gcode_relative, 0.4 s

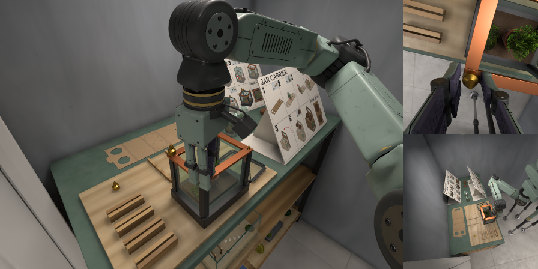R 531 112 177, 0 -1 -100, 28 -96 1, 26. Base. Camera 312 295 444, 66 -53 -53, -63 -77 -1

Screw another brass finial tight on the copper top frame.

G91 G1 X0.5 Y0.2 Z0.0 A0.3 B0.2 C49.4 S26.2
